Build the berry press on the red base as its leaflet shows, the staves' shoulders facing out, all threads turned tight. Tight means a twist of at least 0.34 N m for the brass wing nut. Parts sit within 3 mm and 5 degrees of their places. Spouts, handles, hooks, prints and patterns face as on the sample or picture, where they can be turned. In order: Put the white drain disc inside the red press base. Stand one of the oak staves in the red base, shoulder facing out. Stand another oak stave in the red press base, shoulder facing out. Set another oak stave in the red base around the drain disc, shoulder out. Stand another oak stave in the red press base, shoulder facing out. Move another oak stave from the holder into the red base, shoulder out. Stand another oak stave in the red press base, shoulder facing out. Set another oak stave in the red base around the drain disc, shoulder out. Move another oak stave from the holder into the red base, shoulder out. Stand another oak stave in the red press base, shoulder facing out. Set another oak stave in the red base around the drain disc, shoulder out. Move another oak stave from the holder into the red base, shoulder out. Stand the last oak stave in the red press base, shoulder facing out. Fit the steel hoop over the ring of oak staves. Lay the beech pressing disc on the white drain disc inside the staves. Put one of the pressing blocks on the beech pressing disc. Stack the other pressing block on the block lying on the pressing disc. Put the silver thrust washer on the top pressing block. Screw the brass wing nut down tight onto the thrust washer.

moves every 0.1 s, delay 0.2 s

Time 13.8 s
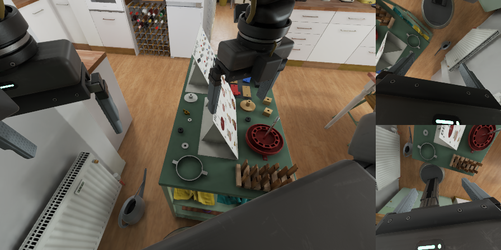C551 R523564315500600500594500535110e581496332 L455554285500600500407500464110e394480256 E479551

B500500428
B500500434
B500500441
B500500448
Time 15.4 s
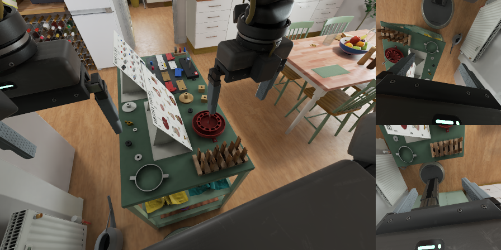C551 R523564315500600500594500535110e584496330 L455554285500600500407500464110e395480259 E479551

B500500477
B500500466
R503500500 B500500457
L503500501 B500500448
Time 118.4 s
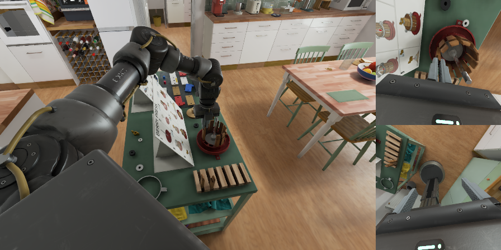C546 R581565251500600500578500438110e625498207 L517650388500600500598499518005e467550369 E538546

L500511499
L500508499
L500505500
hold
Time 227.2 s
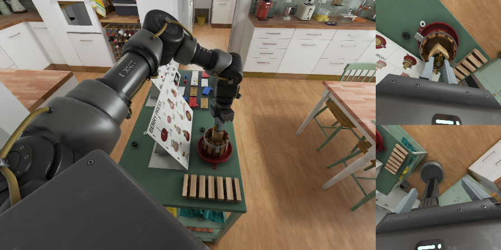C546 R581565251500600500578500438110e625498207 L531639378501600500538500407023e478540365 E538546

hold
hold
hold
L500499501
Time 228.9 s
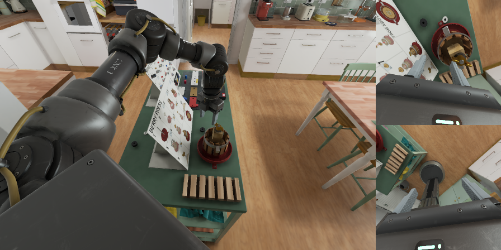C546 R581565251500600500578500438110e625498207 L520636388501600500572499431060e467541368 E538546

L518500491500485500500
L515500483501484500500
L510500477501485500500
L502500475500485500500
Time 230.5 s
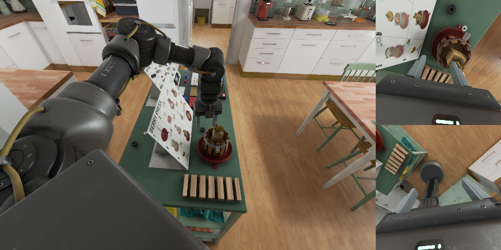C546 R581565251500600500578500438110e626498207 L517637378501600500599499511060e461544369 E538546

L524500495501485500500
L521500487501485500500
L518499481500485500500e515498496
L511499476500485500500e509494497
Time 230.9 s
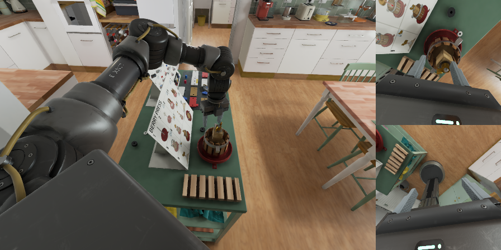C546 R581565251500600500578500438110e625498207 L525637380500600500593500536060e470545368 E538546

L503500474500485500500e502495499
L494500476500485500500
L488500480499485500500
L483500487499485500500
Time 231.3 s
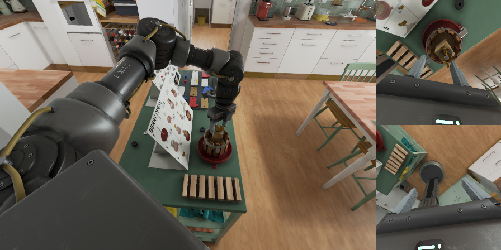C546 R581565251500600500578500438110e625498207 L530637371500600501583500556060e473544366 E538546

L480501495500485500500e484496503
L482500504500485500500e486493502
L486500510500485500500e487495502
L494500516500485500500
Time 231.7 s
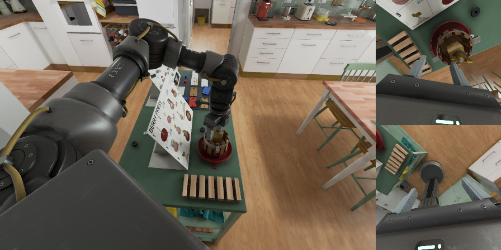C546 R581565251500600500578500438110e625498207 L524637366500600501569499573060e468544368 E538546

L501500519500485500500
L510500519500485500500
L517500516500485500500
L523500509500485500500
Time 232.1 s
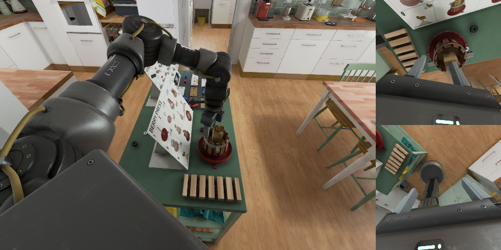C546 R581565252500600500578500438110e625498207 L521637372500600500551500586060e465543369 E538546

L526500501500485500500
L526500493500485500500
L523500487500485500500
L517500482501485500500e514496495
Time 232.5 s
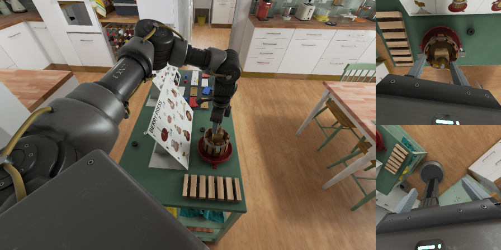C546 R581565251500600500578500438110e625498207 L529637376500600500530500595060e473545367 E538546

L510500479501485500500e509492496
L501500478500485499500e501495499
L493500480499485499500e492502503
L487500487499485500500e487503505
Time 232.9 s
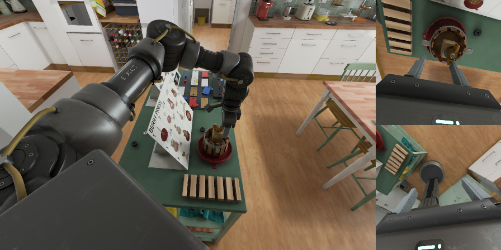C546 R581565251500600500578500438110e625498206 L537637369500600501508499600060e480545364 E538546

L483500495500485500500e486496504
L484500502500485500500e487492503
L486500507500486500500e488496503
L490500508500491501500e493500502
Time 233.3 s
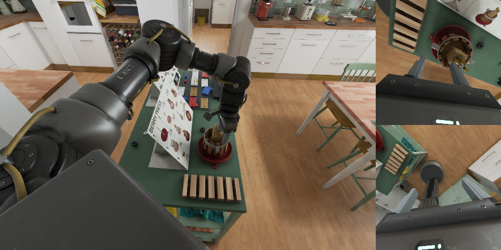C546 R581565251500600500578500438110e625498207 L532637363500600500486500599060e476544366 E538546

L493499508e493499502
L497491507e496493500
L501483509500500500500
L506486520
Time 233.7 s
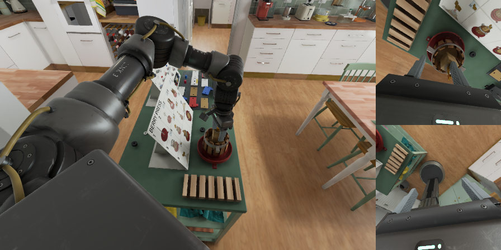C546 R581565251500600500578500438110e625498207 L528637366500600500472500596060e472543367 E538546

L509496530
L508509526
L505518515
L502520505
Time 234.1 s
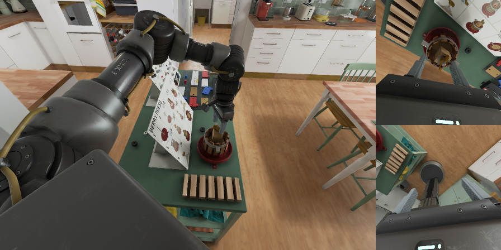C546 R581565252500600500578500438110e625498207 L530632374500600500472500596060e474541366 E538546

L500516501
L499509499
hold
hold
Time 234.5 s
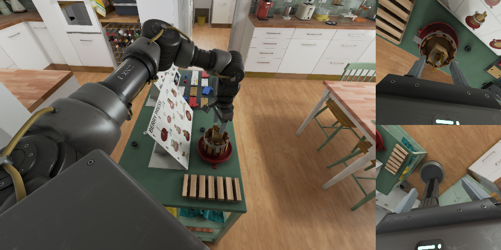C546 R581565251500600500578500438110e625498206 L531640378500600500472500596060e476546366 E538546

hold
L501501500500500500460
L500500500500500500460
L500500500500500500460
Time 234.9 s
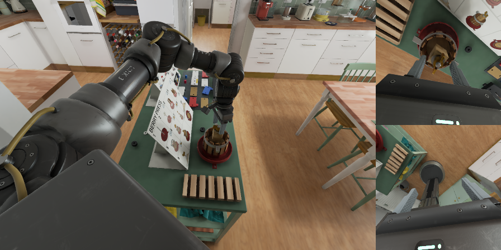C546 R581565251500600500578500438110e625498207 L531640378500600500472500596060e476546366 E538546

L499499500500500500460
L500500500500500500461
L500500500
hold
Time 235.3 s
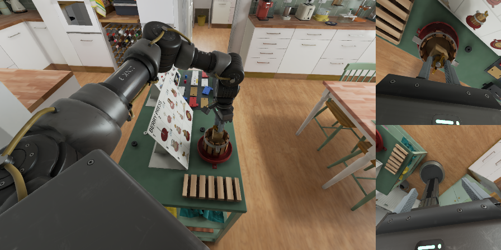C546 R581565251500600500578500438110e625498207 L531640378500600500472500596024e477546366 E538546

hold
L500500500500502500500
L500500500500513500500
L500500500500526500500e501492499
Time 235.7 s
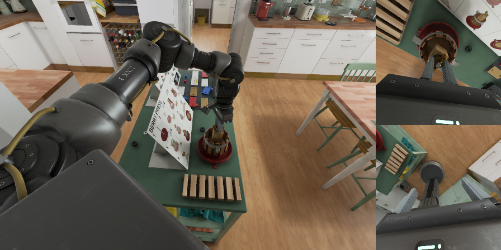C546 R581565251500600500578500438110e625498207 L531640378500600500472500596022e477546366 E538546

L500500500500539500500
L500500500500548500500
L500501500500552500500
L500501500500552500500
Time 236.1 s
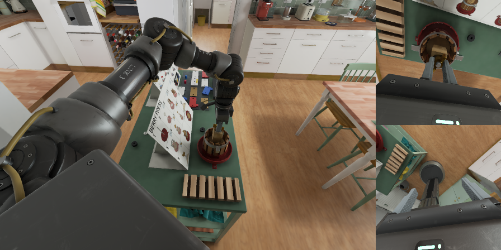C546 R581565251500600500578500438110e625498207 L531641378500600500507500600022e477544365 E538546

L500501499500552500500e502498499
L500501499500551500500e500501500
L499501499500544500500
L499501499500534500500e500500500
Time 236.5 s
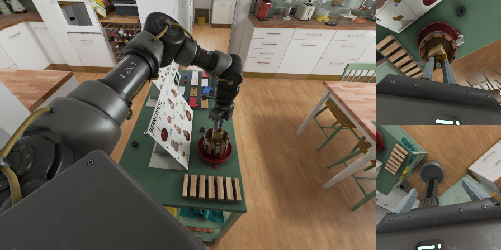C546 R581565251500600500578500438110e625498207 L531641378500600500580500560022e478541365 E538546

L499501499500519500500
L499501499500507500500
hold
hold
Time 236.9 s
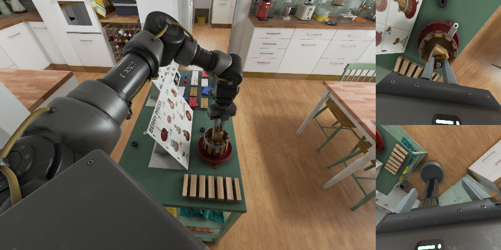C546 R581565251500600500578500438110e625498207 L531640378500600500597500523022e478541365 E538546

L499501499500513500500
L499501499500528500500e499503501
L499501499500541500500
L499501499500549500500e499504501
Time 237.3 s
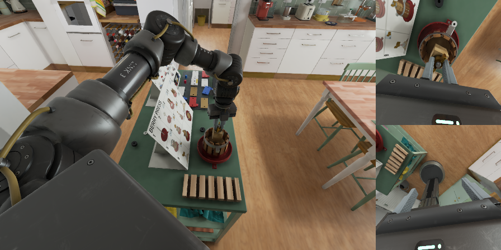C546 R581565251500600500578500438110e625498207 L531641378500600500600500509022e478541364 E538546

L499501499500554500500
L499501499500555500500e500501500
L498501499500556500500e498502501
L498501499500555500500
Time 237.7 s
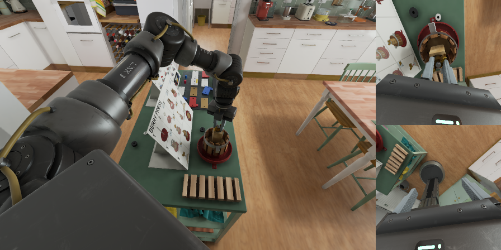C546 R581565251500600500578500438110e625498207 L531641378500600500581500442022e478541365 E538546

L499501500500549500500e502498499
L500501500500538500500e499504501
L501500501500522500500
L501500500500509500500
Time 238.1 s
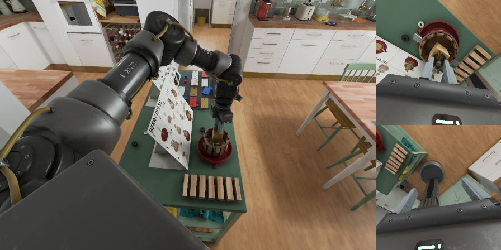C546 R581565251500600500578500438110e625498207 L531641378500600500523500403023e479541365 E538546

hold
hold
L500500500500508500500
L500500500500518500500
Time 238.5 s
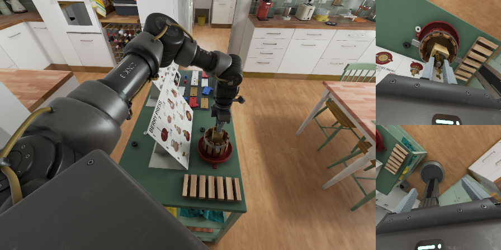C546 R581565251500600500578500438110e625498207 L531641378500600500510500400022e478542365 E538546

L500500500500527500500e500500500
L500500500500534500500
L500500500500532500500e500500500
L499500500500526500500
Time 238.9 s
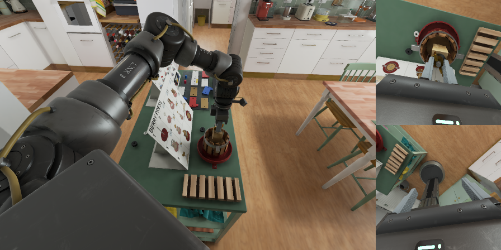C546 R581565251500600500578500438110e625498207 L531641378500600500483500401023e478541365 E538546

L499500500500517500500
hold
hold
L499500500500505500519
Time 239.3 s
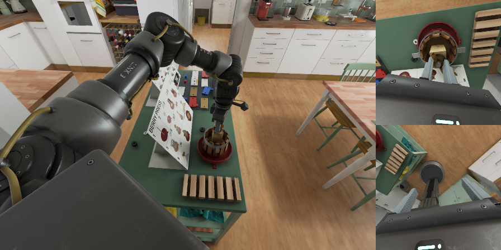C546 R581565251500600500578500438110e625498207 L531641378500600500459500409023e478541365 E538546

hold
hold
hold
L500498500
L500490500
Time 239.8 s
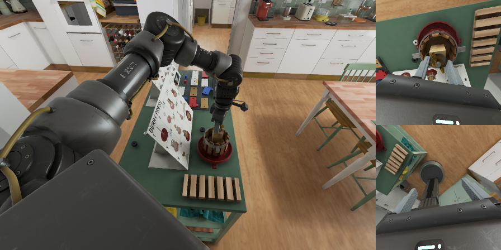C546 R581565251500600500578500438110e625498207 L531641378500600500456500410042e478541365 E538546

L500479500
L500466499
L500457499
L500451499
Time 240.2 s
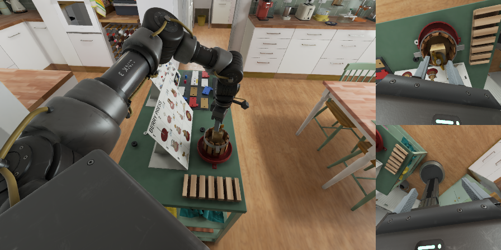C546 R581565251500600500578500438110e625498207 L531638378500600500455500411042e478538364 E538546

L500449500
L500453500
L500460500
L500472500
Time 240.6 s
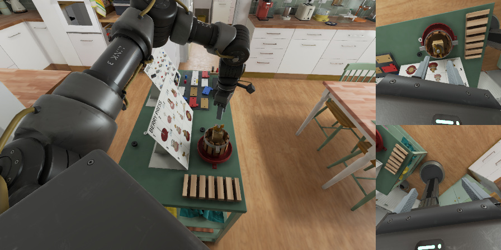C546 R581565251500600500578500438110e625498207 L531617378500600500455501411042e475526362 E538546

L500482500
L500492500
L500497500
hold
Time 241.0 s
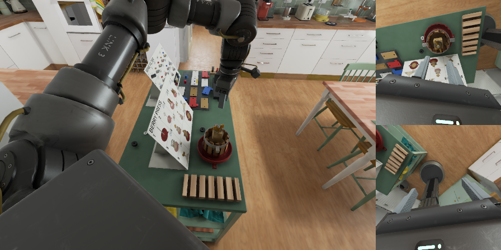C546 R581565251500600500578500438110e625498207 L531604378500600500455500411042e474518360 E538546

hold
hold
hold
hold
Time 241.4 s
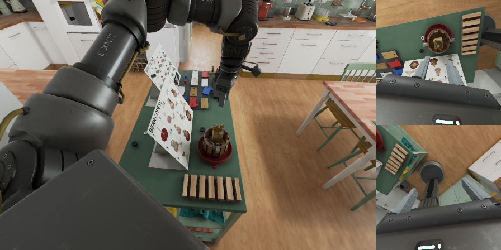C546 R581565251500600500578500438110e625498207 L531603378500600500455500411042e474518359 E538546

hold
hold
hold
hold
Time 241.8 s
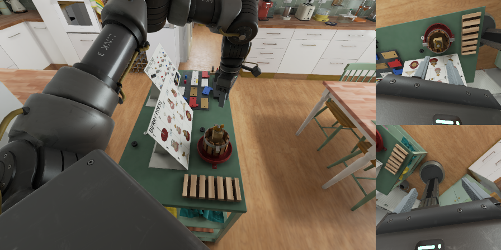C546 R581565251500600500578500438110e625498207 L531603378500600500455500411042e474518359 E538546

done
